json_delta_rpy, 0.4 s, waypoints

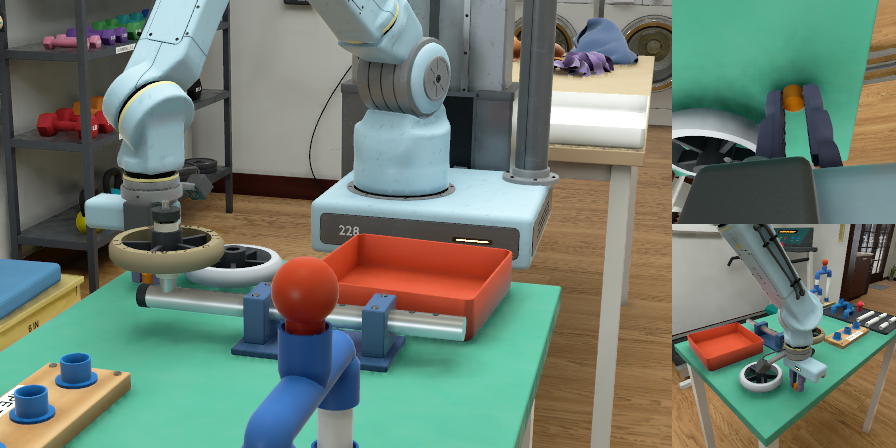R 559 -182 798, 0 0 -100, -1 -100 0, 15. Camera 1704 361 1198, -93 -26 -26, -27 96 1

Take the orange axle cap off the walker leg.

{"arm": {"position": {"x": 0.0, "y": 0.0, "z": -3.7}, "rotation": {"roll": 0.0, "pitch": -0.1, "yaw": 0.0}, "grip": 0.00}}
